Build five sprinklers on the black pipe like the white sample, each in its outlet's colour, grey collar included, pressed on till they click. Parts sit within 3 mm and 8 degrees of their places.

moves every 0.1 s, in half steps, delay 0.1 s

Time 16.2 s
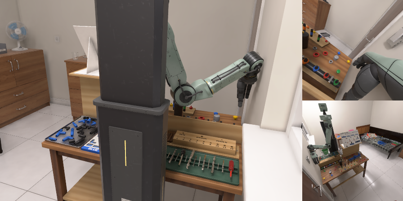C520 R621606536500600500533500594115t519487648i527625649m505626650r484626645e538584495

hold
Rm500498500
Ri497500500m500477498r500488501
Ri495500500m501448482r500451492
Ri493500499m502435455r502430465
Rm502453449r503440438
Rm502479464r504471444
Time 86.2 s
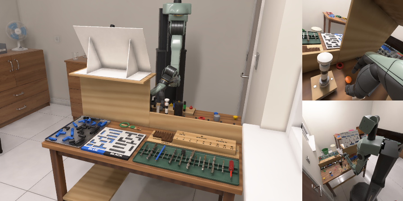C520 R510645594508597476404501471027t519524649i519589650m508552589r487548580e549626698

R462508492491518498500
R463506494492518500500
R460504491492516500500
R458506491492516500500
R458504491492518500500
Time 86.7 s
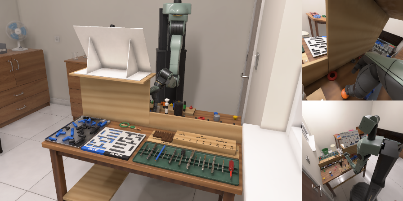C520 R498647591504594466401500489027t519524649i519589650m508552589r487548580e546625695

R460504491492518500500
R457504489492516500500
R457502489492516500500
R455502490492518500500
R455504490492518502500
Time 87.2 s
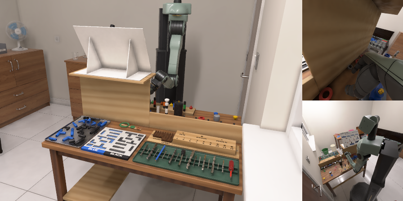C520 R485648588498591459400501506027t519524649i519589650m508552589r487548580e543624691

R458504491490518503500
R462504492490516503500
R462504492492516502500
R462504490492518502500
R462508490488520503500
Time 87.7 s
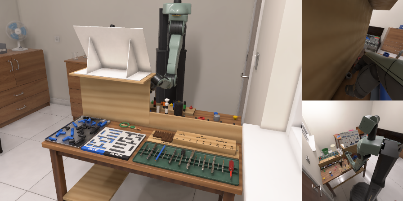C520 R475649585490588453402500521027t519524649i519589650m508552589r487548580e541623688

R464512492487522504500
R476510495488518503500
R489510497491512505500
R496506499495508504500
R500502500
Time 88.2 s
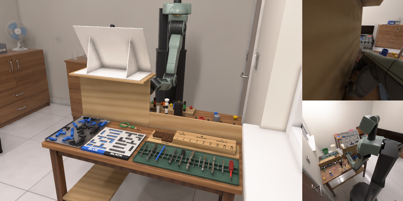C520 R467652583480582447407500536027t519524649i519589650m508552589r487548580e539621685

R500500500500500500500
hold
Rt500501500i500498500
R500510500t500504500i500494500
R502524499t500505500
R502530499t500505500i501494500
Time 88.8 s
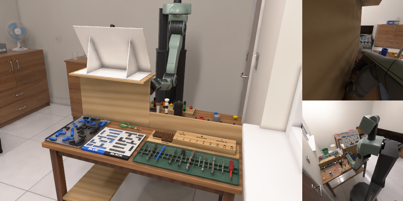C520 R467653583479582447407500536025t519525649i519587650m508552589r487548580e539621685

R499526498t500504500i501493500
R500518500t500504500i501494500
Rt500504500i500494500
Rt500504500i501494500
Rt499505500i500494500
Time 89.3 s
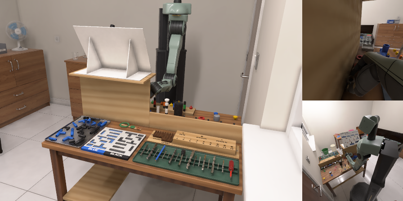C520 R467658583479582446407500536014t520532649i521578650m508552589r487548580e540622686

Rt499502500
Rt500506498i501494498m500500499r500500499
Rt500513497i502488496m500500497r500500497
Rt501519494i503482493m500500496r500500496
Ri503484494m500500496
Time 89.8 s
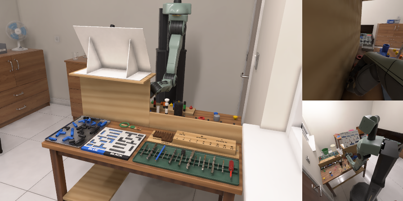C520 R467658583479582446407500536011t521533649i521573650m508552588r487548578e540622686

R502492499t501520494i503483494m500500496r500500497
R508478500500496500500t501519495m500500496r500500497
R534466501500488500500t501515497i501486496m500500496r500500497
R564462505500480500500t502510498i501491498m500500496r500501497
R585462507500474500500t502509498i501492498m500500496r500501497
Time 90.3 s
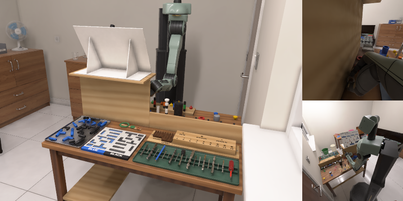C520 R471654583482582446405500532010t519534648i521573650m508552582r487548573e541622687

R595462506500472500500t502511497i502490497m500500496r500501497
R600464507499472498500t502513497i502487496m500501497r500501497
R598462509499474498500t502515496i502486495m500501498
R597458512500476500500t502517496i502484495m500501499r500501498
R596454514500478500500t502519495i502483494r500502499
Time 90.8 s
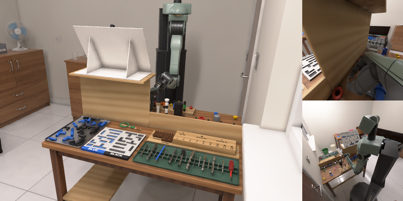C520 R500642586497582443400500506010t520534649i521573650m508553576r487550569e549627700

R592450517499484498500
R589444520499488498500
R588442518499492498500
R589444514501494498500
R593454496501492498500t501512496i502488496
